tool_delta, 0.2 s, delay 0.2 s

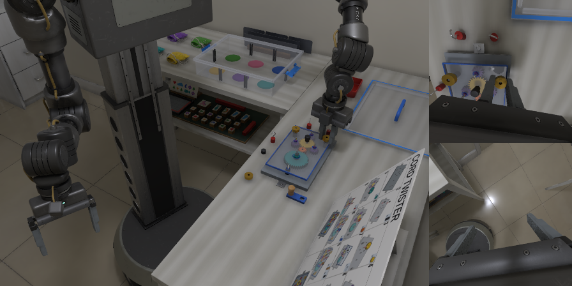R -363 694 503, 4 97 -26, -80 -13 -58, 110. L 323 737 888, 0 100 0, 72 0 -69, 23. Base. Camera 789, -3 64 77, 100 4 0

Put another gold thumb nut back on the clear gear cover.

R500500500500500500500 L500500500500500614477 B500500500
